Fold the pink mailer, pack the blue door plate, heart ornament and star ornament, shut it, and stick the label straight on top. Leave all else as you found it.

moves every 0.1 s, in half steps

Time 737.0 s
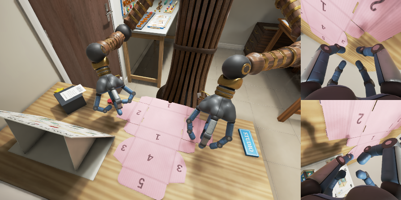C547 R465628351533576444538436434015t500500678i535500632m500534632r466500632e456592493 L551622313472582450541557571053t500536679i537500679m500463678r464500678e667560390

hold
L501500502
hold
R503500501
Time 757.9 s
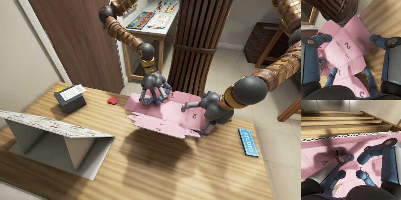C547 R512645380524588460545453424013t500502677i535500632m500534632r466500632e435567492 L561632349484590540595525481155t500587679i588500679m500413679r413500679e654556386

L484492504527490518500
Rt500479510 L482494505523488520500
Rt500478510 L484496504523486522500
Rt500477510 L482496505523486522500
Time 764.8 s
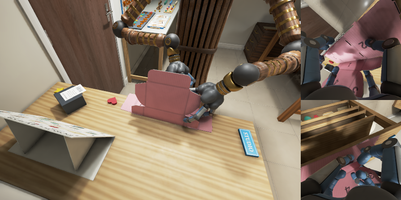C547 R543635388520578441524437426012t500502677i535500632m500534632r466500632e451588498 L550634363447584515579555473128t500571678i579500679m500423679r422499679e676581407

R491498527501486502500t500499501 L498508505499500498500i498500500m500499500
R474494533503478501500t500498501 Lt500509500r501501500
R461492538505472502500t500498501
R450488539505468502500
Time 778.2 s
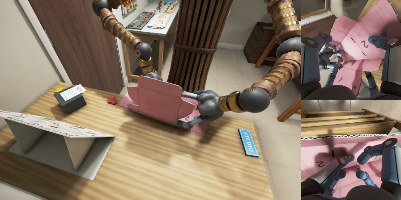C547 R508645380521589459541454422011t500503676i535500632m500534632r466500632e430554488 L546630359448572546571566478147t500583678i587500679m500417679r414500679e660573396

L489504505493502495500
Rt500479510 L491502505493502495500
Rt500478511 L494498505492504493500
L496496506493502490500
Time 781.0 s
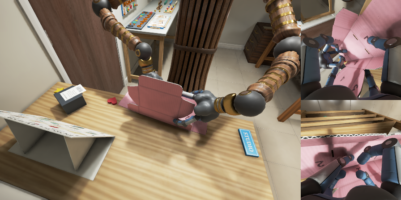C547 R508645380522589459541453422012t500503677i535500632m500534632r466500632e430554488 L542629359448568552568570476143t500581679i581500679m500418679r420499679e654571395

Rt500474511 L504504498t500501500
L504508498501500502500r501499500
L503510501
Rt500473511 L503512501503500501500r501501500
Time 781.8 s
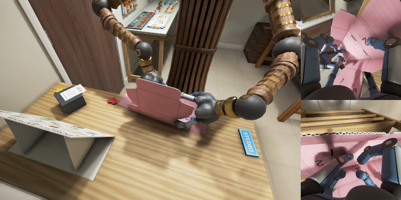C547 R508644380522589459541454422017t500498680i535500632m500534632r466500632e430554488 L543631358448567552568570478139t500577678i582500679m500418679r418499679e653572395

R496474509503506501500t500478509 Lt500509501
R494462514503512501500t500482507 Lt500510501
R510452529497516499500t500491503 Lt500511501
R532448544492518497500t500512496e498520539 Lt500512500
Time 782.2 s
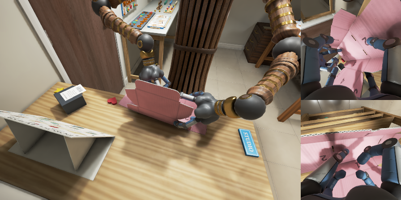C547 R509635385518588456533452418036t500479687i535500632m500534632r466500632e429553492 L543631358448568552568570478139t500577679i582500679m500418679r417500679e653572395

R545452558489520496500t500519493e504536547 Lt500513500
R552462563489520496500t500517493e513550547
R561480568490522498500t500509495e527570540 Lt500514499
R568494568493524499500t500504498e540582527 Lt500514499r503500500
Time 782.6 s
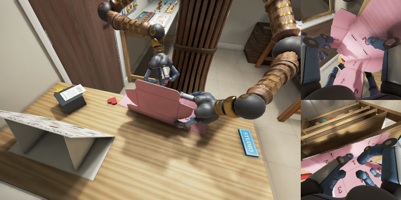C547 R520628398512584447519445418016t500499679i535500632m500534632r466500632e431564502 L542630358448568552568570478140t500578679i582500679m500418679r417501679e653572395

R572500562495526498500e550584515 Lt500515499
R570506554495526498500e557582502 Lt500516499
R563526531496522500500e561578492 Lt500516499r503499500
R554548509496520502500 Lt500517499
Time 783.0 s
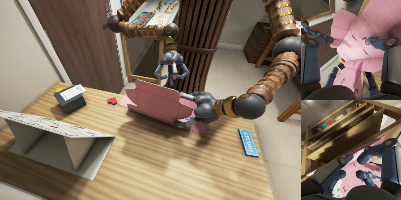C547 R533632407503581442503442419015t500500679i535500632m500534632r466500632e443582505 L542630358448567552568570478141t500579679i582500679m500418679r417501679e653572395

R547560496498520501500 Lr504499500
R542560490498516501500 Lt500518498r504498500
R528544472494510501500 Lt500519498
R513524455491504500500
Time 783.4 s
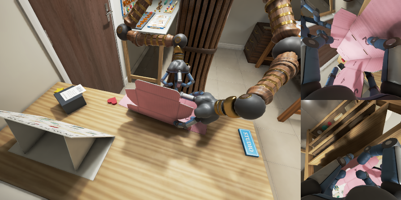C547 R541643402496579439495439421015t500500679i535500632m500534632r466500632e456594502 L542630358448567552568570478141t500579679i582500679m500418679r417501679e652572395

R500504455494498501500 Lt500520498
R493490463496492500500 Lr504498500
R490480471497490499500 Lt500521498
R489476479497488499500
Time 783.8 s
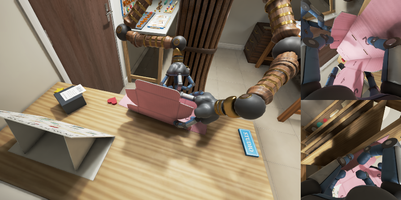C547 R539641395499578437499437422015t500500679i535500632m500534632r466499632e455593498 L542630358448567552568570478142t500580679i582500679m500418679r418501679e652572395

R490474480498484501500 Lt500522497r504498500
R490476480500484500500r499501500
R489480479500484500500 Lt500523497
R489486479500484500500 Lr504497500
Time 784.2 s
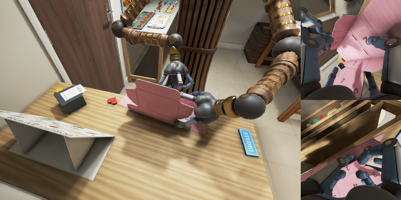C547 R537636390506578437508437423016t500499679i535500632m500534632r466500632e450587496 L542630358448567552568570478142t500580679i582500679m500418679r418500679e653572395

R488490477500484500500
R490490476500486500500t500501499 Lt500523497
R489492479500488500500t500502499e478466482 L503512505499500503500r503498501
R491496482499490498500t500503498 L503514505496500500500t500524497
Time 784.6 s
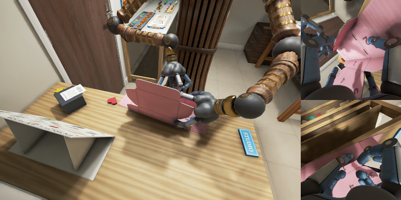C547 R535635386512578439516437424018t500497680i535500632m500534632r465500632e445580493 L542630358448568552568569478143t500581679i582500679m500418679r418499679e653572395

R495496489499494498500t500504498 L500516509487496497500
Rt500505497 L497520513478492493500t500524497r504500500
Rt500506497 L496522513475492490500e529506508
Rt500506496 L496522513477494489500t500525497e521500503
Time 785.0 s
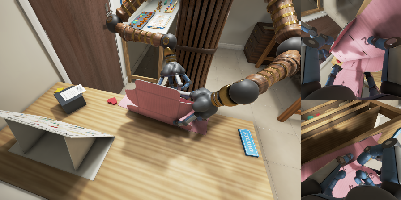C547 R535634385514578439516437424017t500498680i535500632m500534632r465500632e443578492 L541632360450578537574561472143t500581679i582500679m500418679r417498679e659573396

Rt500506497 L495522512479494490500
Rt500506497 L494522510482496491500t500525496r505502500
Rt500506497 L497522508485498492500
L501520506490500494500t500525497r506502501
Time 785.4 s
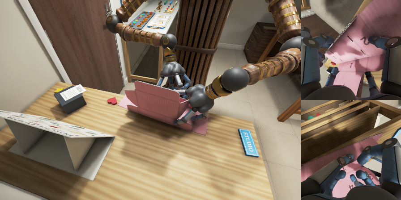C547 R535634385514578439516437424016t500499679i535500632m500534632r465500632e443578492 L539633360454586524580552468145t500583678i582500679m500418679r416499679e662572396

R504502507t500506496 L502518504495500498500t500523497r506502501
R506502517498498501500 Lr507502501
R502500526501492502500 Lt500513499i497500500m500502500r505501500
R494498532504484503500t500499501 Lt500500501i490500501m500507500r507499500
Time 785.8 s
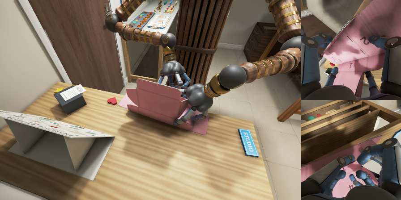C547 R535635389516578440520438425010t500505676i535500632m500534632r465500632e442577494 L539634361455587522581550468144t500583678i585500678m500419679r418501679e662572396

R478494536504476503500t500496503 Lt500493501i483500501m500513500r512499500
R462488540504470500500 Lt500491500i481500500m500514500r515500500
R454486541504468500500t500497501 Lt500496500i487501500m500506500r509501500
R447484541507470501500e438378511 Lt500502500i495502500m500498500r502502500
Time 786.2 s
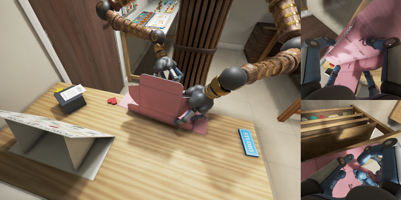C547 R527633398527580446537440429014t500500678i535500632m500534632r465500632e430561500 L540635360455587522581550468123t500574678i575498679m500431679r425498679e663572396

R437480534514480502500e446368496 Lt500505500i500502500m500494500r499502500
R426474526521490501500e456364489 Lt500506500i501502500m500493500r497501500
R415470523523498502500e465360489 Lt500507500i501502500m500494500r497501500
R409468524526502502500 Li500501500m500495500r497500500
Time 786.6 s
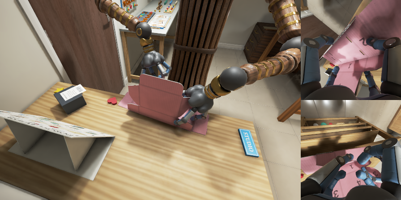C547 R510627404529587460542451424015t500500678i535500632m500534632r465500632e420533500 L540635360455586522580550468132t500576678i580499679m500424679r422500679e663572396

R404470524528502502500 Lr497500500
R404472519528502502500 Lt500507501i498501500m500497500
R405476512527504504500 Lt500508501i498501501r498500500
R409484506523504506500
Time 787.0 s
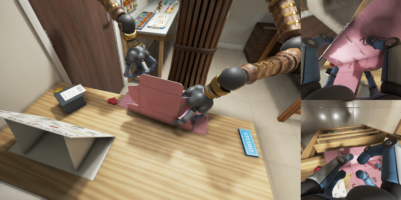C547 R489622409526594477541467415015t500500678i535500632m500534632r465500632e418508500 L540634360455587522580550467135t500576679i583499679m500421679r419500679e662572396

R411498493520506508500e507462478
R411510480517506512500e507478470 L500508504i496501500m500499500r499500500
R412516468515506512500e508494462
R412518464515506512500e510504454
